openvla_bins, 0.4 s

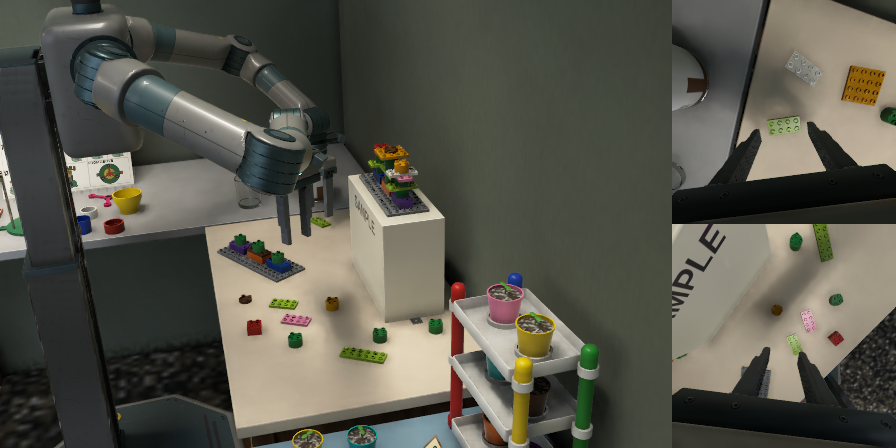R -90 24 1750, 5 91 41, -72 31 -62, 48. L -48 -46 2218, 5 91 40, 61 29 -74, 80. Base. Camera 911, -5 -91 -41

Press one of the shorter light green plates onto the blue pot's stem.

128 128 128 128 128 128 96 129 144 134 128 128 128 160 128 128 128
